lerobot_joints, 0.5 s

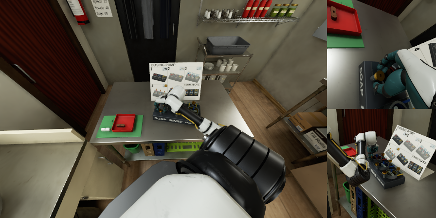R joints -4 40 119 36 -72 11, 426 -347 104, 0 1 -100, 99 15 0, 32, tips 15 23 124, 24 71 125, 6 71 125, -10 40 63, -21 39 57. Torso joints 444. Base. Head -40 50. Camera 49 -55 682, 49 -41 -77, -64 -77 0
{"j1.pos": -4.0, "j2.pos": 39.9, "j3.pos": 119.2, "j4.pos": 36.0, "j5.pos": -71.8, "j6.pos": 10.5, "grip.pos": 34, "thumb_x.pos": 15.1, "thumb_y.pos": 23.2, "thumb_z.pos": 124.2, "index_x.pos": 24.2, "index_y.pos": 70.6, "index_z.pos": 125.0, "middle_x.pos": 6.2, "middle_y.pos": 70.5, "middle_z.pos": 125.3, "ring_x.pos": -9.7, "ring_y.pos": 40.0, "ring_z.pos": 62.8, "little_x.pos": -21.2, "little_y.pos": 38.6, "little_z.pos": 56.7, "t1.pos": 444.1, "forward.pos": 0.0, "left.pos": 0.0, "turn_left.pos": 0.0, "pan.pos": -40.0, "tilt.pos": 49.9}

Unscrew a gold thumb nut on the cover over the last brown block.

{"j1.pos": 7.2, "j2.pos": 8.5, "j3.pos": 111.5, "j4.pos": -20.2, "j5.pos": -94.3, "j6.pos": 46.9, "grip.pos": 33, "thumb_x.pos": 14.9, "thumb_y.pos": 23.5, "thumb_z.pos": 124.2, "index_x.pos": 24.2, "index_y.pos": 70.4, "index_z.pos": 125.0, "middle_x.pos": 6.2, "middle_y.pos": 71.0, "middle_z.pos": 125.2, "ring_x.pos": -9.7, "ring_y.pos": 40.0, "ring_z.pos": 65.5, "little_x.pos": -20.6, "little_y.pos": 38.3, "little_z.pos": 59.0, "t1.pos": 444.1, "forward.pos": -0.1, "left.pos": 0.0, "turn_left.pos": 0.0, "pan.pos": -40.0, "tilt.pos": 49.9}
